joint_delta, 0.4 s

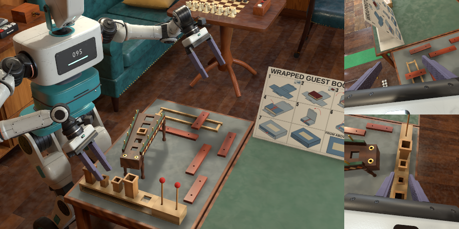R joints 58 62 -58 122 -123 74 41, 521 -239 101, 55 14 -82, 25 -97 0, 46. L joints 55 62 -22 113 -118 99 34, 534 391 251, 61 5 -79, 9 -100 0, 128. Torso joints 295. Base. Camera 1513 -1022 1196, -54 63 -57, 76 64 -1

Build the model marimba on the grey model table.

R480501492497478479507473 B500500500
